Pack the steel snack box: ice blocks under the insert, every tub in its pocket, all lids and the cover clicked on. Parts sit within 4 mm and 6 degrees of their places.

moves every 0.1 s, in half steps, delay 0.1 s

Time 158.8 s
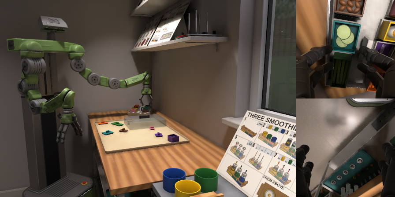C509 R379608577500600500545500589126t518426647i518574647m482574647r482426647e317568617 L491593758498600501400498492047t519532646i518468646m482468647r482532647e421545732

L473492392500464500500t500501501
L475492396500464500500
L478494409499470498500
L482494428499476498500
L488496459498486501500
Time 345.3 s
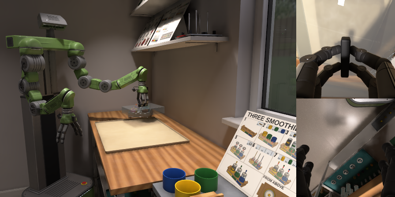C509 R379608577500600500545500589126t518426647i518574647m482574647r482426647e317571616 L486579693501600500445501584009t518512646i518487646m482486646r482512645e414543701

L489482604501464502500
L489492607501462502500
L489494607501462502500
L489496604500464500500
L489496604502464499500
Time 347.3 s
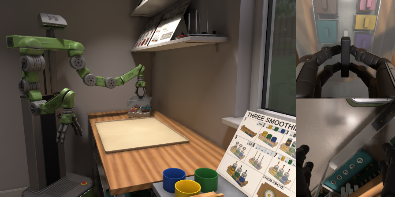C509 R379608577500600500545500589126t518426647i518574647m482574647r482426647e317571616 L480577766499600500401499511009t519512646i518487646m482487646r482512646e415541735

L503532485507500502500e498514484
L501528492e497510492
L499518498e496508498
L496514501e496508498
L496514501
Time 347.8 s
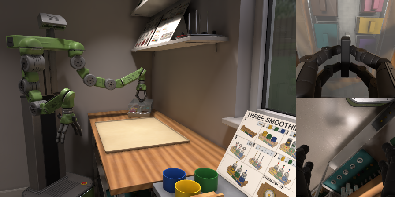C509 R379608577500600500545500589126t518426647i518574647m482574647r482426647e317570616 L481585763497600504401497511009t518512646i518487646m482487646r482512646e414544732

L496514501
L492506503
L487502510
L487502510498500497500
L489506506495500494500
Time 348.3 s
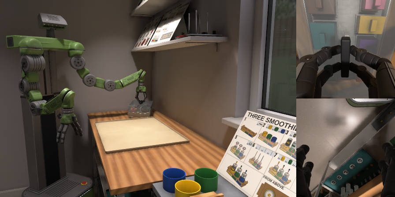C509 R379608577500600500545500589126t518426647i518574647m482574647r482426647e317571616 L480588765498600504401497511009t518512646i518487646m482487646r482512646e412547733

L496508501
L499510498
L500512497
L498514497
L496520498t500476487i500534479m500536477r500465480
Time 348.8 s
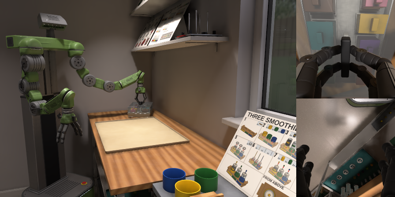C509 R379608577500600500545500589126t518426647i518574647m482574647r482426647e317570616 L480591765501600502401500511009t518512646i518487646m482487646r482512646e412548733

L496526498t500476486i500535478m500537476r500465479
L496528498498500501500
Lt500475486m500536478r500464478
hold
hold
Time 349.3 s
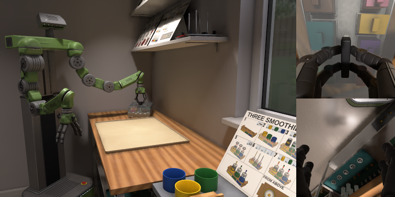C509 R379608576500600500545500589126t518426647i518574647m482574647r482426647e318571616 L480591765502600502401502511009t518512645i518487645m482487645r482512645e411549733

L497518500t500487494i500519491m500520491r500480491
L497512500t500501500i500501500m500501500r500499500
L498506501i500499500m500499500r500501500
L497502500t500501500i500499500m500499500r500501500
L496498501t500501500i500498500m500498500r500501500
L496492501t500502500i500498500m500498500r500501500
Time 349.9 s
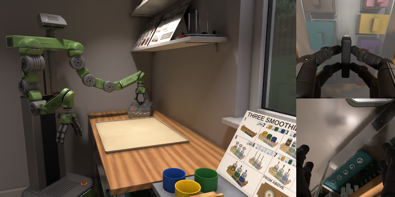C509 R379608577500600500545500589126t518426647i518574647m482574647r482426647e318571616 L480591765501600502401501511014t518515646i518485646m482485646r482515646e412549733

L497474500t500510500i500490500m500490500r500510500
L496452498t500515500i500485500m500485500r500515500
L489438496t500519501i500481501m500481501r500519501
L480436490t500514501i500485501m500485501r500515501
L457442480
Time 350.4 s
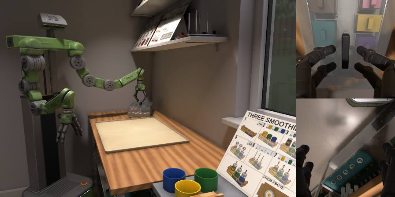C509 R379608577500600500545500589126t518426647i518574647m482574647r482426647e317571616 L479583765501600502401501511042t518530646i518471646m482472646r482528646e412545734

L434452470
L419462464
L415468462
L425476465
L441484472
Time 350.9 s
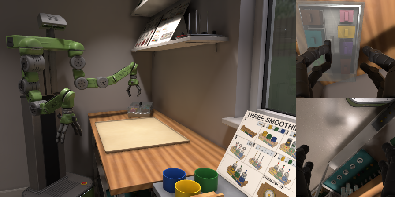C509 R379608577500600500545500589126t518426647i518574647m482574647r482426647e317570616 L463571758502600502401502511059t518538647i518463647m482463647r482537647e397538727

L466492486
hold
hold
hold
hold
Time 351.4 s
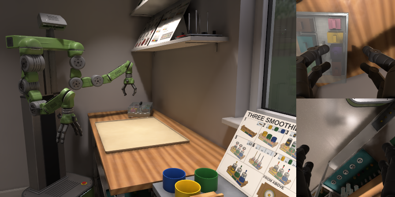C509 R379608577500600500545500589126t518426647i518574647m482574647r482426647e318571616 L455569754501600502401501511059t518538647i518463647m482463647r482537647e390535723

hold
L496498498
hold
hold
hold
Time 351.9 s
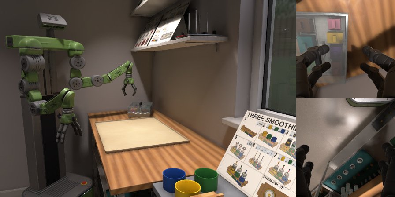C509 R379608577500600500545500589126t518426647i518574647m482574647r482426647e318571616 L455569754501600502401500511059t518538647i518463647m482463647r482537647e390535723

hold
hold
hold
hold
hold
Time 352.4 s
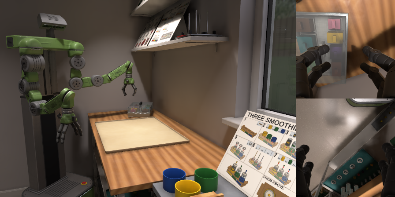C509 R379608577500600500545500589126t518426647i518574647m482574647r482426647e318571616 L455569754501600502401500511059t518538647i518463647m482463647r482537647e390535723

hold
hold
hold
hold
hold
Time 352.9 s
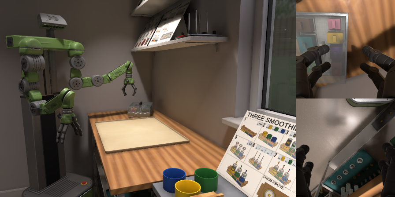C509 R379608577500600500545500589126t518426647i518574647m482574647r482426647e318571616 L455569754501600502401500511059t518538647i518463647m482463647r482537647e390535723

done
